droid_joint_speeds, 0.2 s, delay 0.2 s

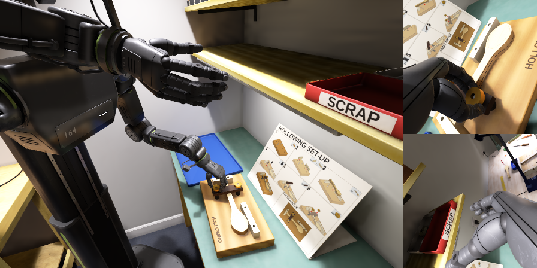R joints 143 40 -120 134 -134 69 22, 515 -81 646, 74 65 -16, 59 -75 -30, 81, tips 13 -10 103, 18 89 104, 3 90 105, -11 90 102, -24 88 86. L joints -13 16 -10 111 3 -58 18, 416 208 103, 1 0 -100, -100 0 -1, 22, tips 13 -20 104, 20 -55 106, 5 -55 105, -9 -36 47, -18 -35 42. Torso joints 921. Base. Camera 619 -371 703, -34 80 -49, 93 35 -8

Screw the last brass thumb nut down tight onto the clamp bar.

[-0.01, 0.00, 0.00, -0.01, 0.00, -0.01, 0.00, 0.00, 0.000, 0.000, 0.000, 0.000, 0.000, 0.000, 0.000, 0.000, 0.000, 0.000, 0.000, 0.000, 0.000, 0.000, 0.000, 0.37, 1.02, -0.53, -0.24, 1.63, 0.45, -1.27, 0.91, 0.000, 0.000, 0.000, 0.000, 0.000, 0.000, 0.000, 0.000, 0.000, 0.000, 0.000, 0.000, 0.000, 0.000, 0.000, 0.000, 0.000, 0.000, 0.00]
